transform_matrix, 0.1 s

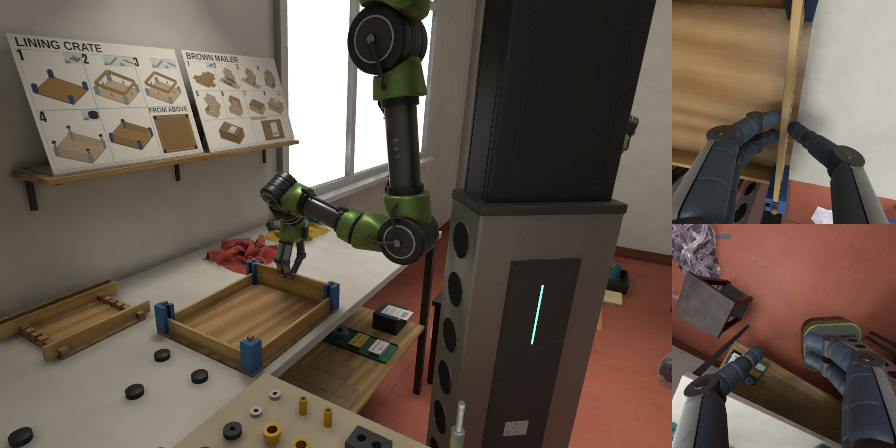R 356 -454 248, 3 0 -100, -100 -2 -3, 44, tips 0 -31 146, 12 30 146, -12 30 146. L 288 403 74, -10 9 -99, 77 -62 -13, 7, tips 0 12 144, 12 -12 146, -12 -12 146. Base. Camera -772 428 553, 94 -13 -31, -13 -99 2
right matrix: 0.022 -0.999 0.033 0.356 -1.000 -0.022 0.004 -0.454 -0.003 -0.033 -0.999 0.248; gripper: 0.044; thumb: 0.000 -0.031 0.146; index: 0.012 0.030 0.146; middle: -0.012 0.030 0.146
left matrix: 0.624 0.775 -0.099 0.288 0.781 -0.618 0.090 0.403 0.009 -0.134 -0.991 0.074; gripper: 0.007; thumb: 0.000 0.012 0.144; index: 0.012 -0.012 0.146; middle: -0.012 -0.012 0.146
base: 0.000 0.000 0.000

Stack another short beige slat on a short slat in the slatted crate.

right matrix: 0.022 -0.999 0.033 0.356 -1.000 -0.022 0.003 -0.454 -0.002 -0.033 -0.999 0.248; index: 0.012 0.030 0.147; middle: -0.012 0.030 0.147
left matrix: 0.624 0.775 -0.099 0.288 0.781 -0.618 0.090 0.402 0.008 -0.134 -0.991 0.074; thumb: 0.000 0.011 0.144
